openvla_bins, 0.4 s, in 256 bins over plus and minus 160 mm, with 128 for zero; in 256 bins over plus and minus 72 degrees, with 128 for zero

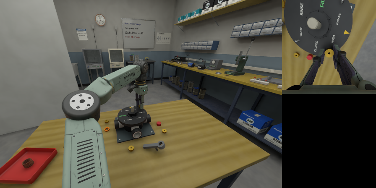R -3 74 658, 0 90 43, -49 -37 79, 24. Base. Camera 469, 0 -90 -43

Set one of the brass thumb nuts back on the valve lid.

128 131 130 128 128 128 40 128 128 128
